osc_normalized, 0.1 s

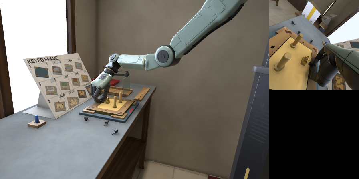R 570 389 16, 5 13 -99, -54 84 8, 1, tips 22 40 129, 24 68 131, 8 53 76, -13 50 68. Base. Camera -338 679 374, 84 -47 -28, -47 -88 7

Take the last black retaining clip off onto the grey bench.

[-0.002, -0.001, 0.013, -0.002, 0.001, 0.068, 0.99, 0.000, 0.000, 0.000, 0.000, 0.000, 0.000, 0.000, 0.000, 0.000, 0.000, 0.000, 0.000, 0.000, 0.000, 0.000]
